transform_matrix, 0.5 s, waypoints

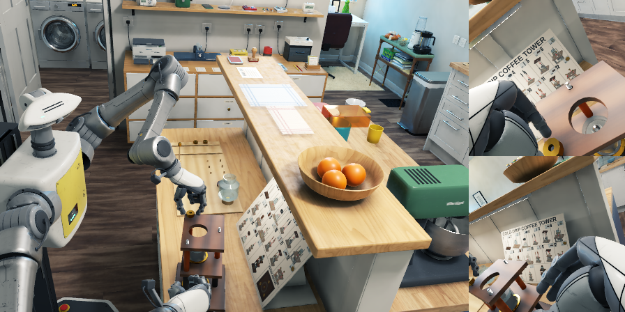R 524 -361 1090, -29 82 -50, 94 33 0, 19, tips 16 33 134, 25 69 135, 6 68 135, -11 69 131. L 507 -60 1080, -1 -1 -100, -99 -11 1, 17, tips 15 -27 134, 17 -74 135, 7 -47 80, -11 -43 71. Base. Camera 590 -1080 1888, 3 86 -50, 100 1 8
right matrix: -0.160 0.945 -0.286 0.524 0.469 0.328 0.820 -0.361 0.869 -0.003 -0.495 1.090; gripper: 0.019; thumb: 0.016 0.033 0.134; index: 0.025 0.069 0.135; middle: 0.006 0.068 0.135; ring: -0.011 0.069 0.131
left matrix: 0.109 -0.994 -0.009 0.507 -0.994 -0.109 -0.011 -0.060 0.010 0.010 -1.000 1.080; gripper: 0.017; thumb: 0.015 -0.027 0.134; index: 0.017 -0.074 0.135; middle: 0.007 -0.047 0.080; ring: -0.011 -0.043 0.071
base: 0.000 0.000 0.000

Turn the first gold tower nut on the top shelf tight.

right matrix: -0.161 0.945 -0.285 0.524 0.469 0.327 0.820 -0.361 0.868 -0.002 -0.496 1.090; index: 0.025 0.068 0.136
left matrix: 0.623 -0.782 -0.001 0.506 -0.782 -0.623 0.006 -0.059 -0.005 -0.004 -1.000 1.077; index: 0.016 -0.074 0.135
